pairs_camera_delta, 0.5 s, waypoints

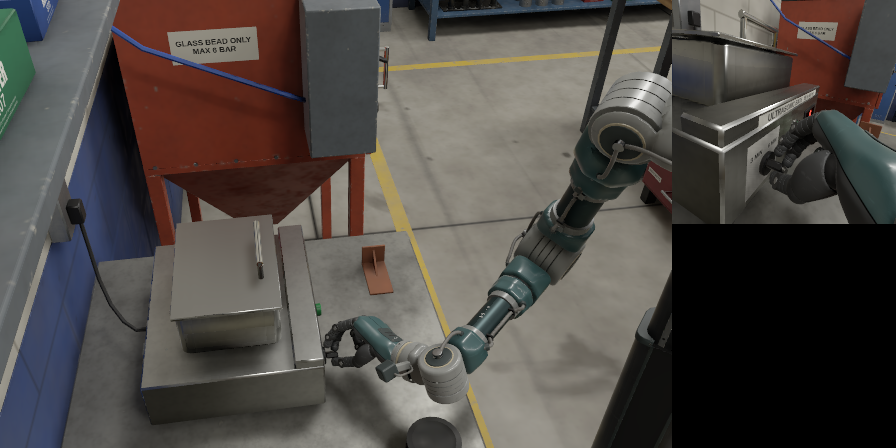R -1 230 1168, -67 46 58, -27 -88 39, 13, tips 15 35 125, 23 66 125, 6 60 125, -10 40 66, -21 39 60. Camera 959, -1 -78 -62

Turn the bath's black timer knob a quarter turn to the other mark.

position x=-1 y=-1 z=+2 rotation rx=-21.7 ry=+2.4 rz=-2.4 grip=-13 thumb thumb_x=+5 thumb_y=+35 thumb_z=-17 index index_x=-2 index_y=-17 index_z=-5 middle middle_x=-1 middle_y=-16 middle_z=-8 ring ring_x=+0 ring_y=+0 ring_z=-5 little little_x=+1 little_y=+1 little_z=-5
